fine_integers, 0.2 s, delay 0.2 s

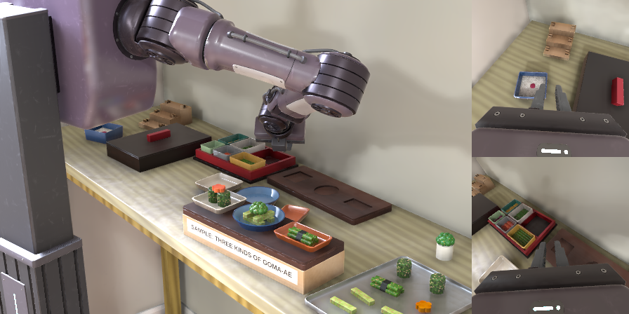R 499 -134 110, 64 42 -65, 54 -84 -1, 17. L 438 435 92, 70 12 -70, 12 -99 -6, 20. Base. Camera -832 -1171 733, 70 62 -36, 66 -75 -3
49931,-13432,10969,-25445,-7337,-11702,1684,43783,43479,9186,-28081,-1266,-11597,1968,0,0,0

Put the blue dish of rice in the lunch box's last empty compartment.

47758,-18265,11868,-23770,-9785,-11441,1684,44191,44652,7710,-27975,-1531,-11569,1968,1,4,-3
